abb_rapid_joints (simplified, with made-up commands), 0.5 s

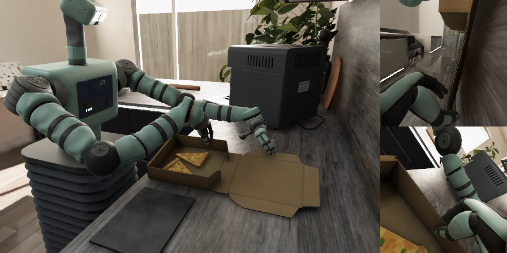R joints 64 21 -45 87 93 -73 -10, 499 90 76, 17 18 -97, 1 98 19, 0, tips 13 35 105, 17 45 105, 4 45 106. L joints 66 17 5 27 110 -73 -100, 720 123 57, 63 -42 -65, 3 85 -52, 36, tips 13 -15 104, 18 -63 105, 4 -64 105. Torso joints 273. Base. Camera 763 -748 456, -35 87 -34, 93 37 -1
T_ROB_R: MoveAbsJ [64.4,21.5,-44.8,86.9,92.6,-72.6,-10.4], v10, fine, tool0;
T_ROB_R: g_MoveTo 0.0;
T_ROB_R: Set_thumb [12.7,34.5,104.8];
T_ROB_R: Set_index [17.3,45.3,105.1];
T_ROB_R: Set_middle [4.3,45.2,106.3];
T_ROB_L: MoveAbsJ [65.9,17.4,5.1,27.0,110.5,-73.2,-100.0], v10, fine, tool0;
T_ROB_L: g_MoveTo 35.6;
T_ROB_L: Set_thumb [12.8,-15.3,104.4];
T_ROB_L: Set_index [17.7,-63.3,105.0];
T_ROB_L: Set_middle [3.6,-63.7,105.1];
Set_torso [272.5];
Set_base [0.0,0.0,0.0];

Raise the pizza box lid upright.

T_ROB_R: MoveAbsJ [64.4,21.5,-44.9,86.9,92.6,-72.7,-10.3], v10, fine, tool0;
T_ROB_R: Set_thumb [14.6,50.0,98.8];
T_ROB_R: Set_index [16.7,37.8,102.1];
T_ROB_R: Set_middle [3.9,38.8,103.3];
T_ROB_L: MoveAbsJ [63.7,15.9,-1.4,35.9,101.5,-67.5,-94.0], v80, fine, tool0;
T_ROB_L: g_MoveTo 35.2;
T_ROB_L: Set_thumb [12.1,-15.1,104.5];
T_ROB_L: Set_index [17.7,-63.4,105.0];
Set_base [-0.2,-0.1,0.0];
